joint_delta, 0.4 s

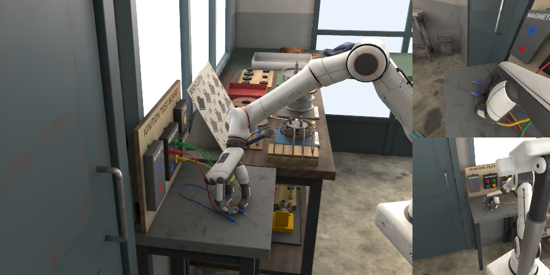R joints 33 37 92 30 78 -107, 609 -138 0, -19 40 -90, 86 51 4, 0, tips 25 51 155, 26 77 157, 10 62 92, -14 58 82, -31 58 75. Torso joints 439. Base. Camera 868 905 724, -14 -90 -41, -99 16 -1

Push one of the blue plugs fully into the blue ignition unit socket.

R500462504491503552501t500504498i501496498m500501499r499502499l501501500 B500500500
